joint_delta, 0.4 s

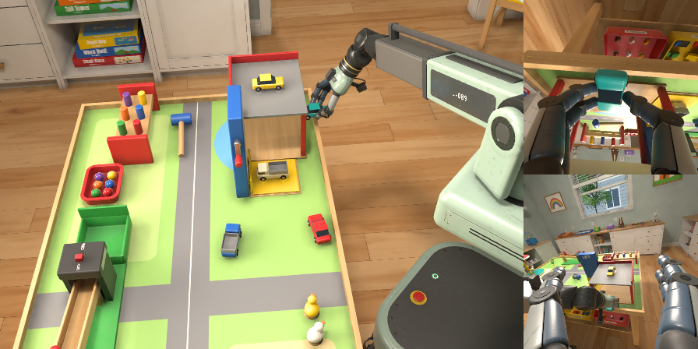R joints 32 87 97 83 -92 5, 609 -238 1045, 50 86 -12, 85 -52 -13, 126, tips 0 -75 146, 12 74 147, -12 74 147. L joints -29 71 199 -32 -65 -3, 655 -32 694, 38 35 -86, -71 71 -3, 33, tips 0 25 145, 12 -26 146, -12 -24 146. Torso joints 592. Camera -73 957 1681, 49 -50 -71, -74 -67 -4

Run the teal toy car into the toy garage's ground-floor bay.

L515490508480518500485t500490498i500510497m500506499
